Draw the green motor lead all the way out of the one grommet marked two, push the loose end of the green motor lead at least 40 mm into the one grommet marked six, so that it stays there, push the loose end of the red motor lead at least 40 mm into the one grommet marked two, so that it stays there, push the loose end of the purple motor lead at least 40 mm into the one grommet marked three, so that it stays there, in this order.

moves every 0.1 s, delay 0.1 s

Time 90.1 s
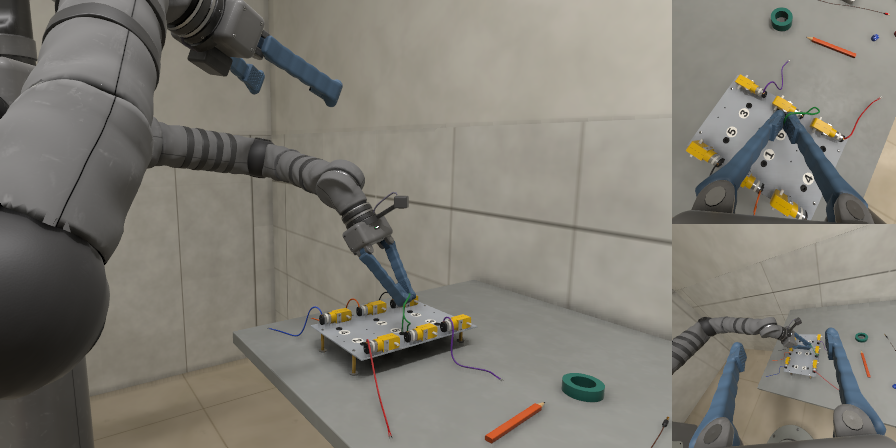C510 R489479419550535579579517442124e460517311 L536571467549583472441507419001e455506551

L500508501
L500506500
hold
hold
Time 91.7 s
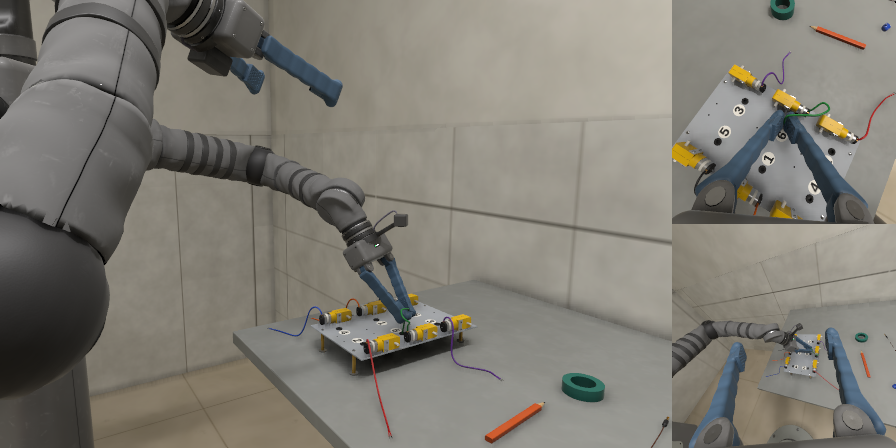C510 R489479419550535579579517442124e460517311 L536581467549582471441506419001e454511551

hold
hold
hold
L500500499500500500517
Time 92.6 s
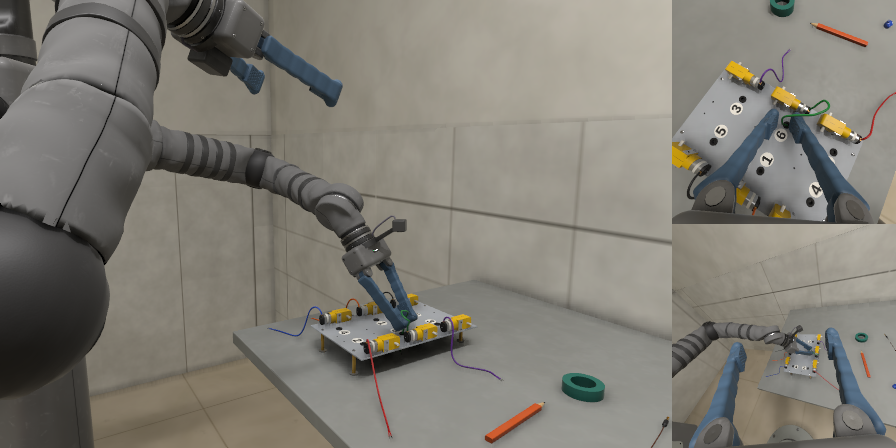C510 R489479419550535579579517442124e460517311 L536582467549582471441507419018e454512551

L499498501
L497495502
L494488504
L490480506
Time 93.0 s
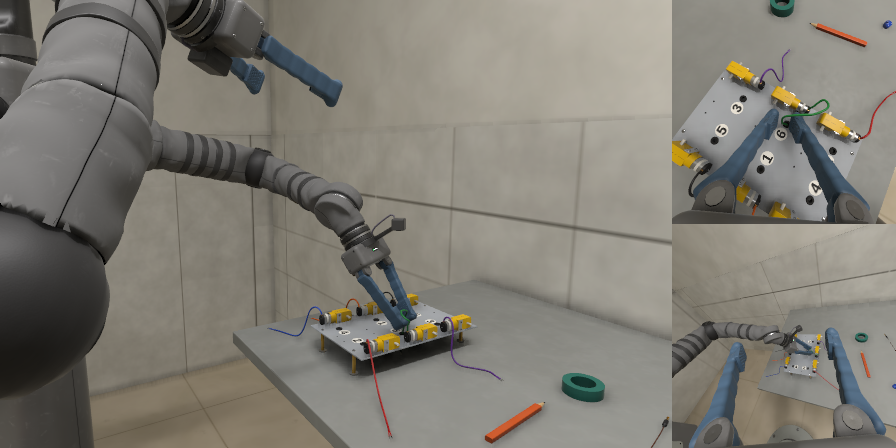C510 R489479419550535579579517442124e460517311 L536581467549582471441507419018e454512551

L487474505499499502500
L485470500497498504500
L487471488494496507500
L488476475491493510500
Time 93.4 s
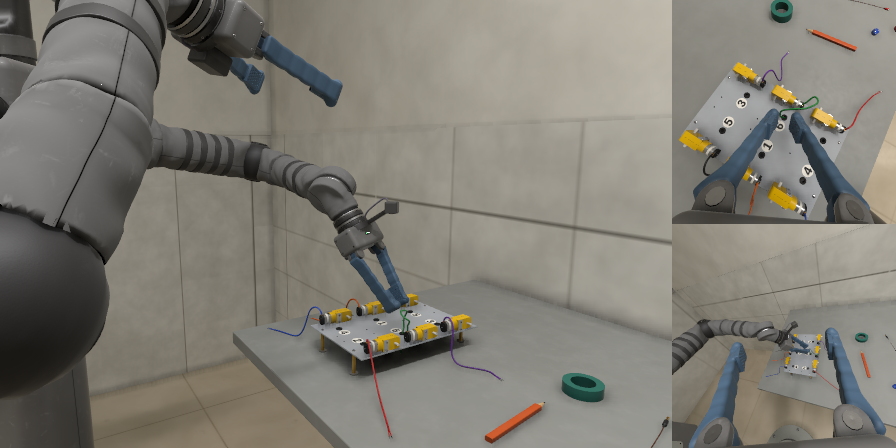C510 R489479419550535579579517442124e460517311 L531573468548582470442504418018e452508554

L490481461489491513500e518494482
L490486450488490515500e523498475
L491490445488490515500e525502469
L490494444489490515500e524506467
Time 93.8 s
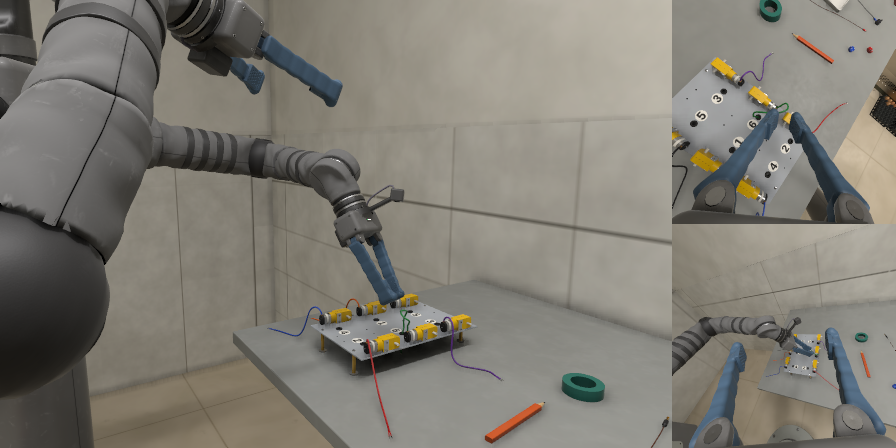C510 R489479419550535579579517441124e460517311 L528566456539585464452485414018e456506550

L492497451490492513500e520508470
L493499462492494510500
L496500475492487510500
L497501487489474515500
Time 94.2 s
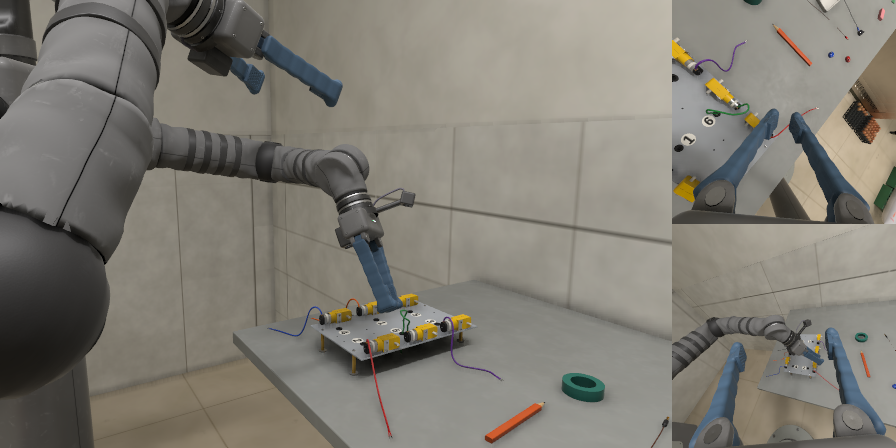C510 R489479419550535579579517441124e460517311 L525565440530586458463470412018e463508540

L499500495486461520500
L500500499484454523500
L500500500483451524500
L500500500483450524500
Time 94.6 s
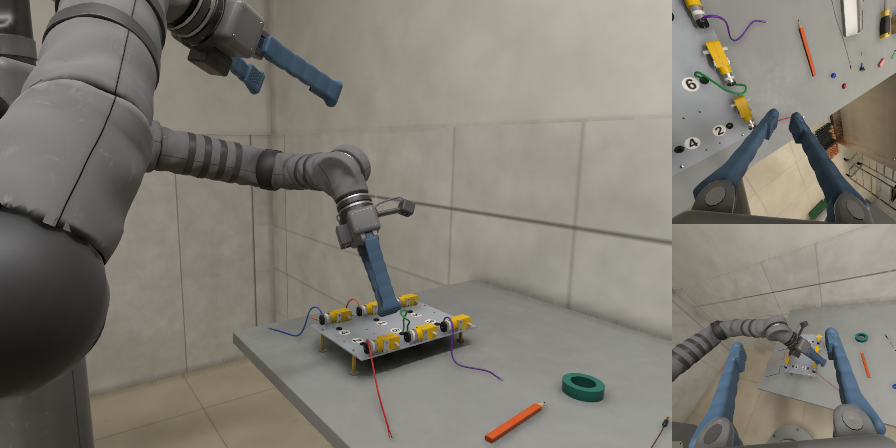C510 R489479419550535579579517442124e460517311 L525565438529586458511453412018e463513538

L500500500483450524500
L500500500482450525500
L500500499482450525500
L500500500483450525500
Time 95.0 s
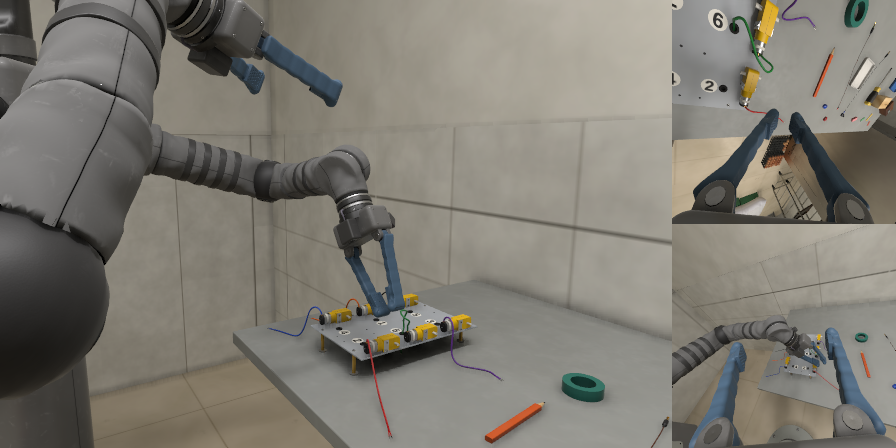C510 R489479419550535579579517442124e460517311 L525565438529586457568450446018e462519536

L500500496486458522500
L498500489490472516500
L496502477492483513500
L494505464492489513500
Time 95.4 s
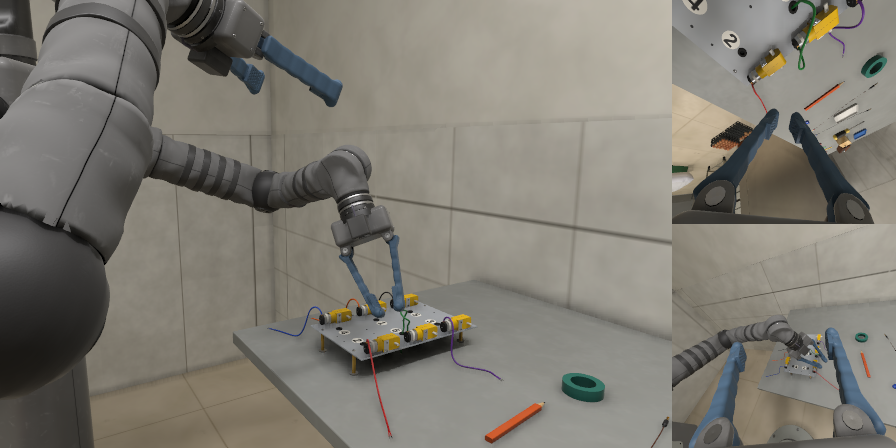C510 R489479419550535579579517442124e460517311 L524565436527586457593465489018e462525534

L493514457492489516500
L492526455491489518500
L492539461491489518500
L494551470492490517500
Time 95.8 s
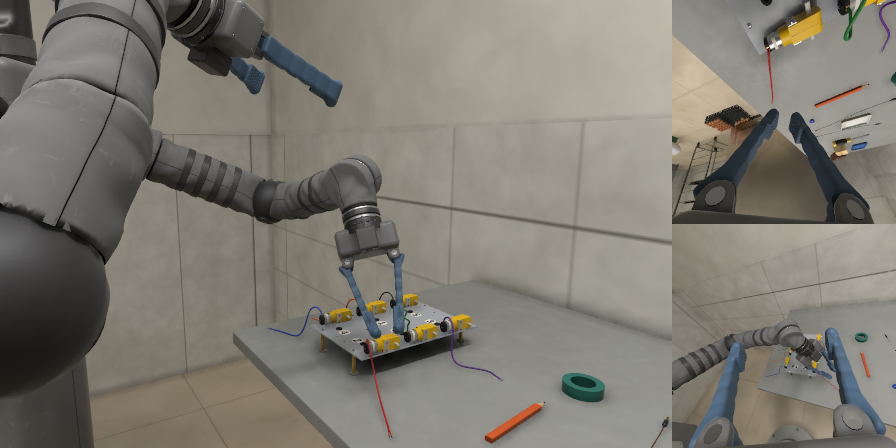C510 R489479419550535579579517441124e460517311 L522571422517586452598482503018e464530523

L496551480494492514500
L497543488496494510500
L498529494497496506500
hold
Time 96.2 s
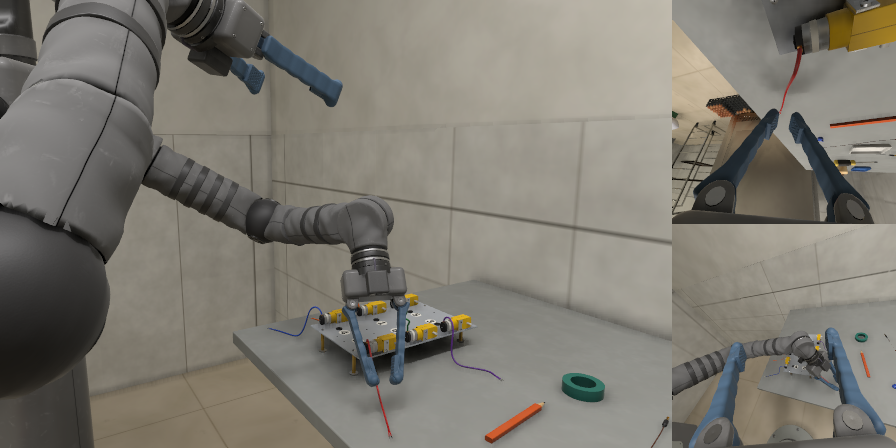C510 R489479419550535579579517441124e460517311 L520586416508585447599499513018e462540514

hold
L500502500
hold
hold
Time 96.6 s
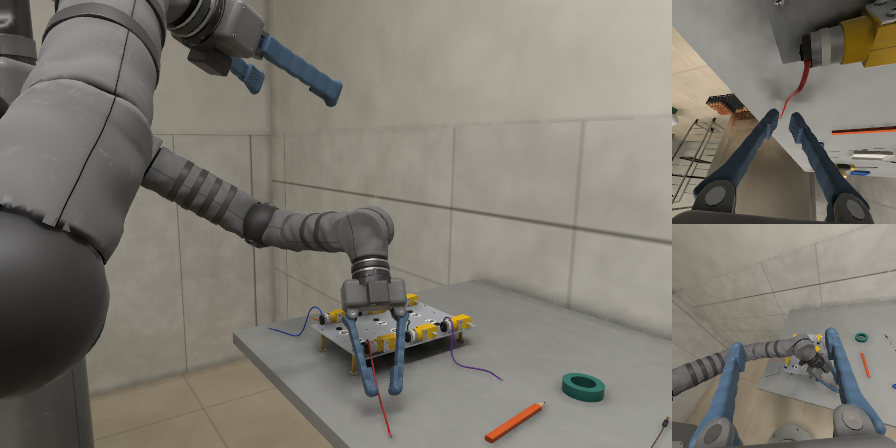C510 R489479419550535579579517442124e460517311 L520589415507584446599500514018e461542514

L500502502
L500505504
L499510507
L498513510
L498513510
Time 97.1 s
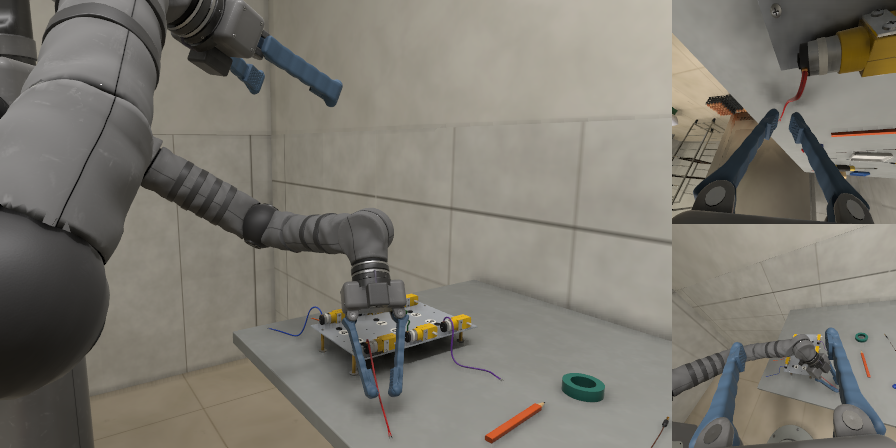C510 R489479419550535579579517442124e460517311 L520590416508584446599500514018e461543514

L499511508
hold
L500503502
hold
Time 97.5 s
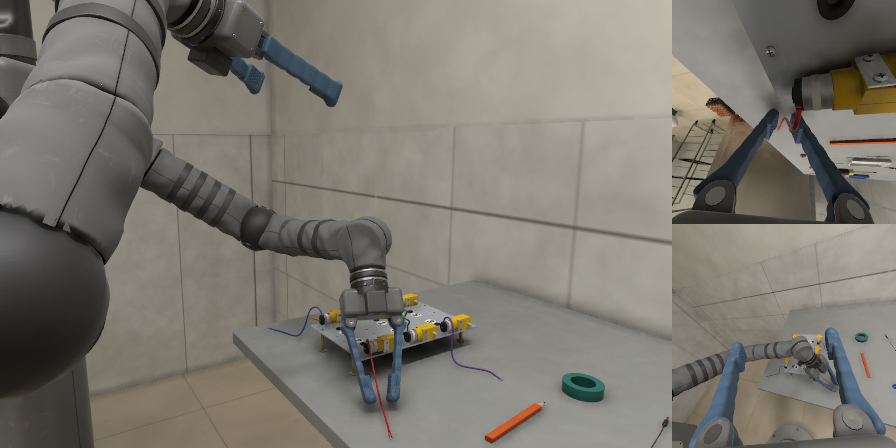C510 R489479419550535579579517442124e460517311 L520594419508584446599500514018e459545516

L500501500500500500482
hold
L500500500
hold
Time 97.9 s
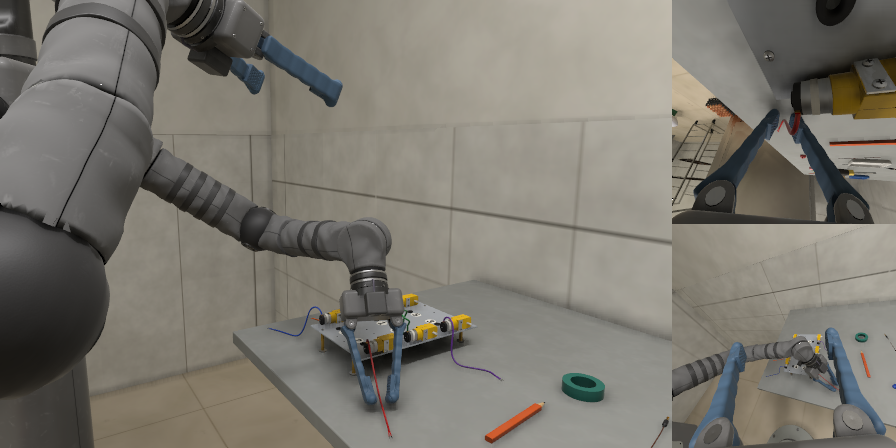C510 R489479419550535579579517442124e460517311 L520595419508584446599500514006e459545516

hold
hold
L500499501
L499493502501500500500
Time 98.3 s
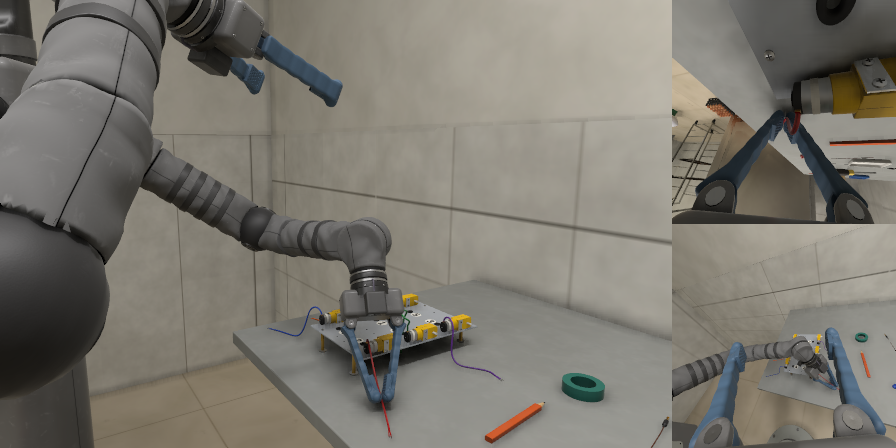C510 R489479419550535579579517442124e460517311 L520594419508584446599500514001e459545516

L499485504502500500500
L498474509503500500500
L498467514504500501500
L497468516504500501500
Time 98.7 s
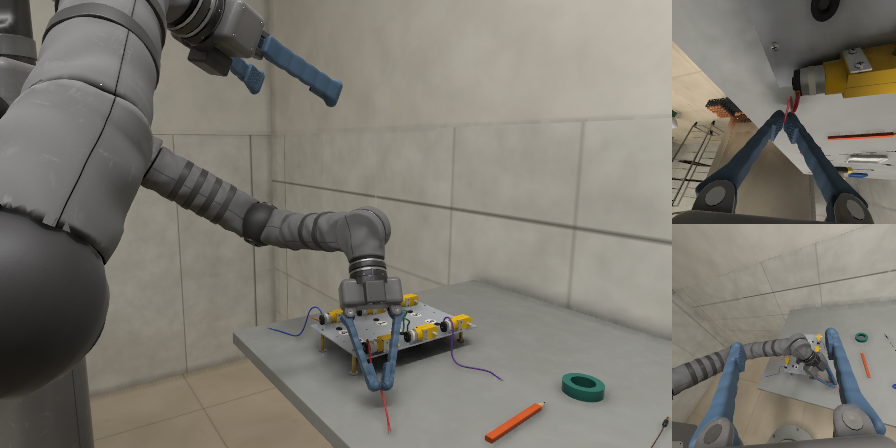C510 R489479419550535579579517442124e460517311 L519589421508585448599500514001e460542518

L498474514503500501525
L498485510502500501500
hold
hold
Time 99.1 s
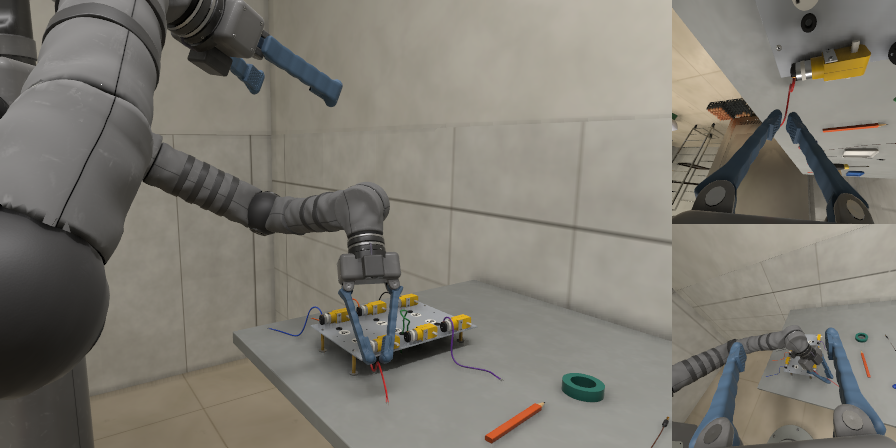C510 R489479419550535579579517442124e460517311 L519581425507587451599500515019e462537522

hold
hold
hold
hold
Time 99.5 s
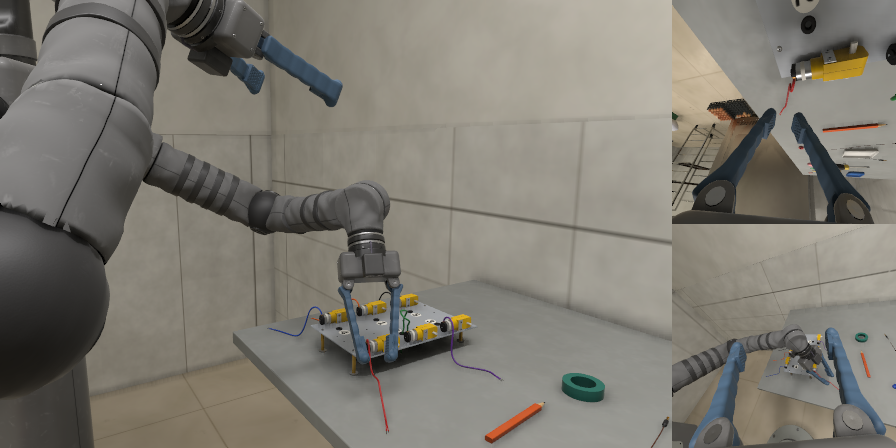C510 R489479419550535579579517442124e460517311 L519581426507587451599500514026e462536522

L500501499
hold
hold
hold
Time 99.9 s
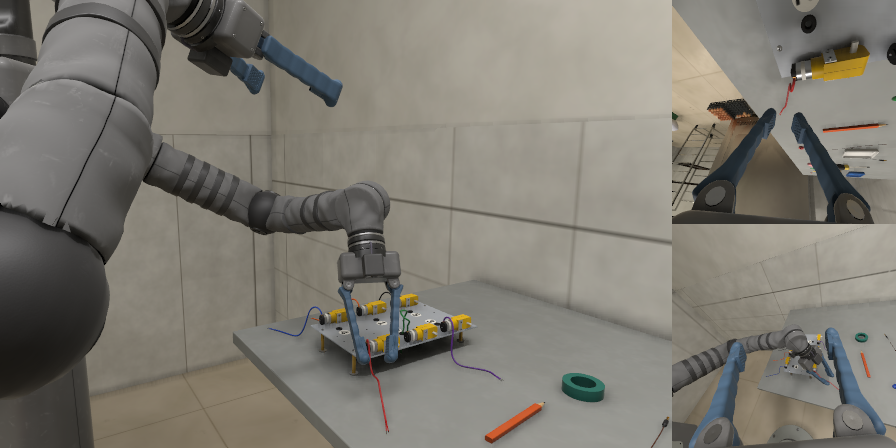C510 R489479419550535579579517442124e460517311 L519581426507587451599500514026e462536522

hold
L500502499500502497496
L500503498501505494500
L501506497501509489500
L501507496502512485500
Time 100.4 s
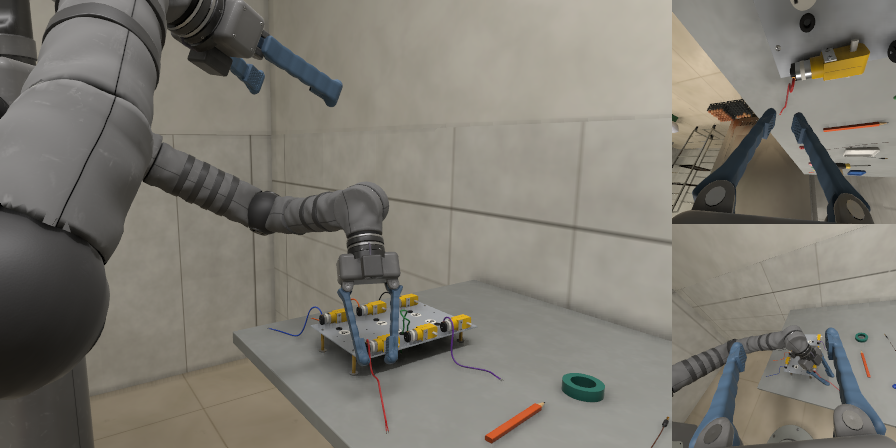C510 R489479419550535579579517442124e460517311 L519582425508587451599498512026e462536522

L501509495502514482500
L501511494502514481500
L501512493501515481500
L501512493501515481500
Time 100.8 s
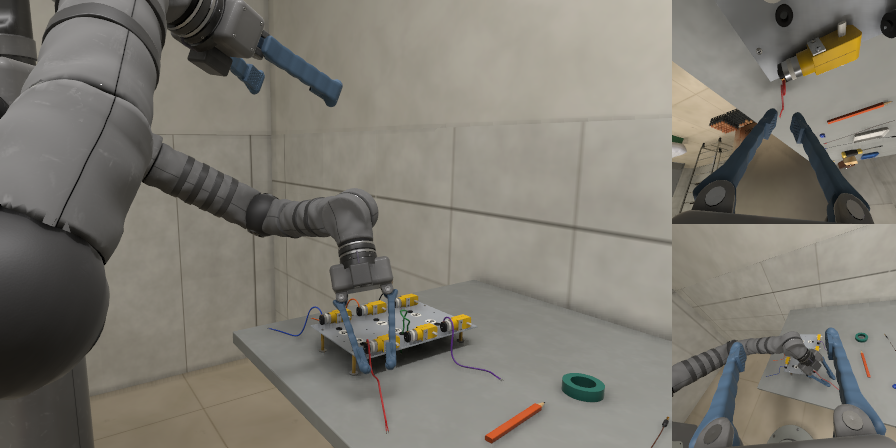C510 R489479419550535579579517442124e460517311 L519584424517586451598479498022e460538523

L502512493501515481500
L502513493502514481493
L502513492502514482500e493507504
L502513492502513483500
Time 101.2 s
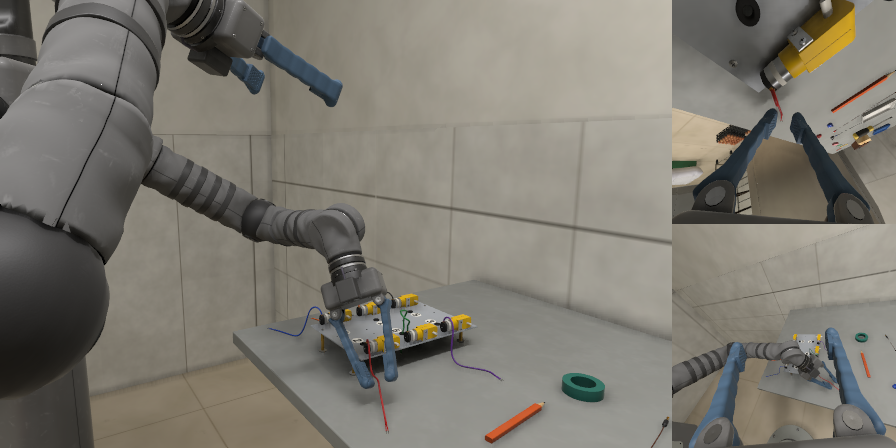C510 R489479419550535579579517442124e460517311 L519588421527582449589459481022e457542525

L502512493501511486500
L501510494501508490500
hold
L501502498500502497500
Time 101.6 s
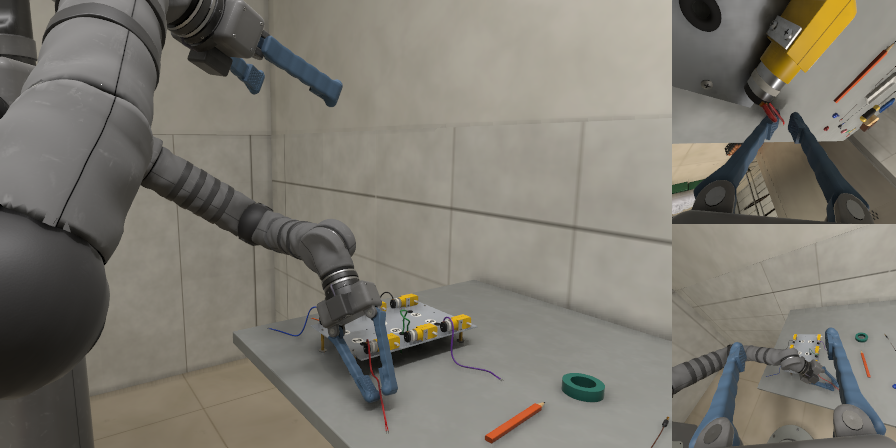C510 R489479419550535579579517442124e460517311 L520592419533577446578445469015e455544526

hold
L500500500500500500485
L500500500500500500500
hold
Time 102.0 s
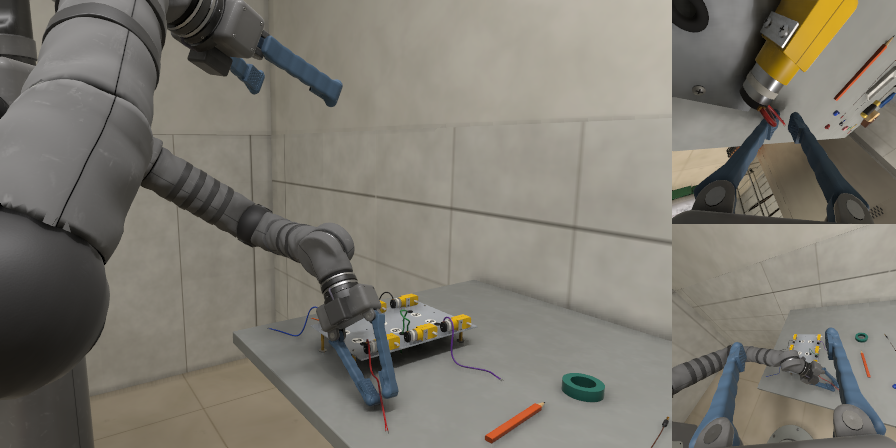C510 R489479419550535579579517442124e460517311 L520593418534577445576443467015e455544526

hold
hold
hold
hold
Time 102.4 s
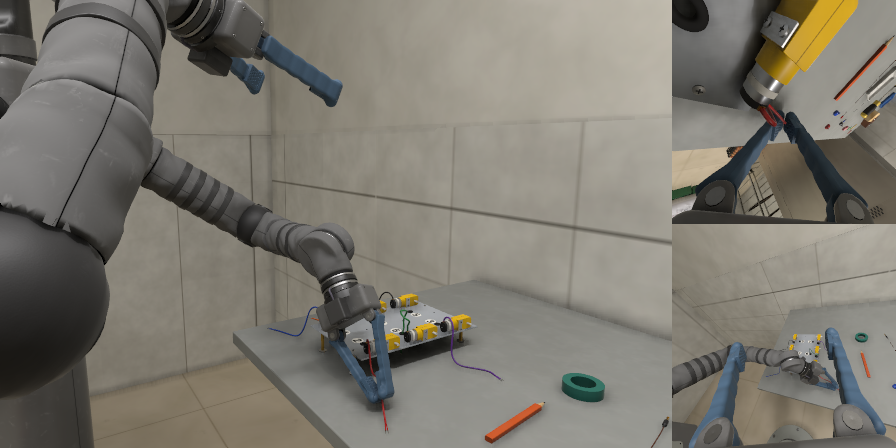C510 R489479419550535579579517442124e460517311 L520593418534577445576443467001e455544526

L499498501501502499500
L497495502502504497500
L495490503504508493500
L493485504506511490500
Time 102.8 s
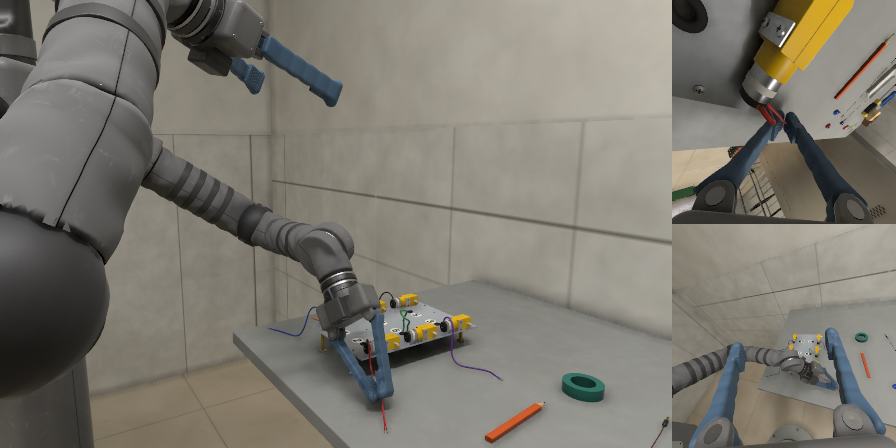C510 R489479419550535579579517442124e460517311 L520592419534577445574443466001e455544526

L492481505508514487500
L490479506509516486500
L490479506510517486500
L490479507510517486500
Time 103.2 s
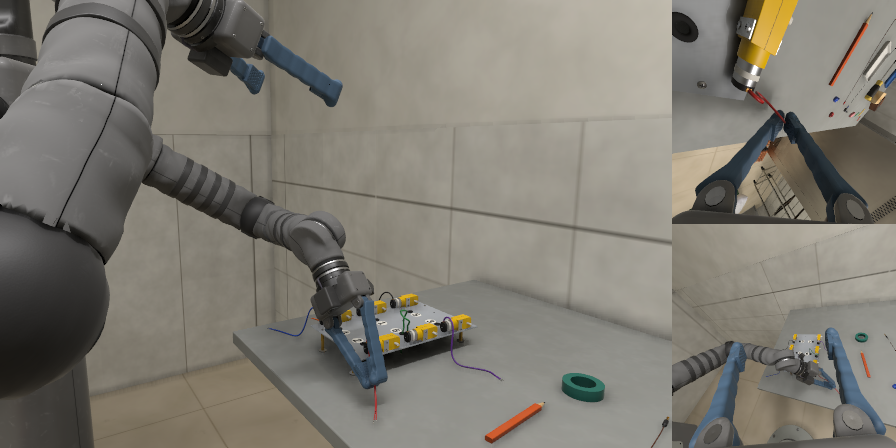C510 R489479419550535579579517442124e460517311 L517587420536576446560437451001e456539530

L490479507510517486500
L489479509510517486500
L489480513510517486500e501475519
L490482516509516486500e499476520
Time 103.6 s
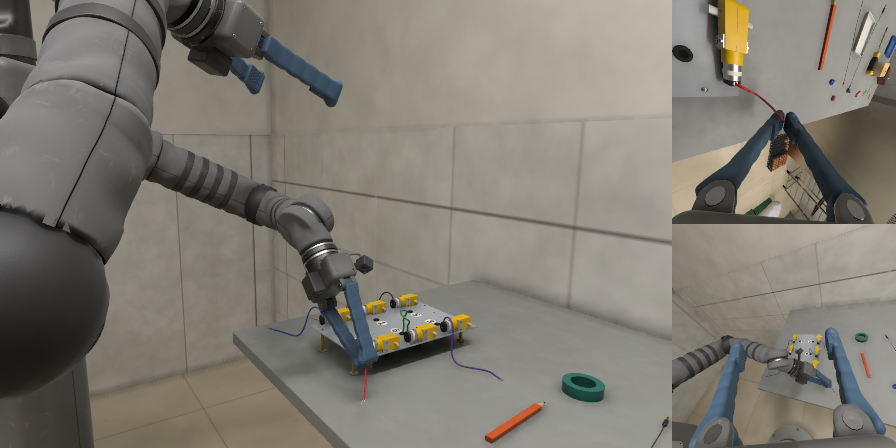C510 R489479419550535579579517442124e460517311 L514580423539576448538435434001e458532534

L493488513506512490500
hold
L499498502
hold
